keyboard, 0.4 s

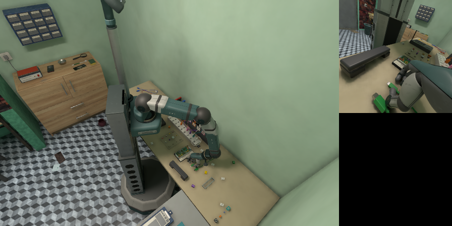R 188 1250 642, -21 94 -27, -76 1 64, 12, tips 19 28 107, 18 66 107, 6 43 74. Base. Camera 1249, 1 73 69, 100 -1 0

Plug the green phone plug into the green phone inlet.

> a1 f1 w2 q1 x1
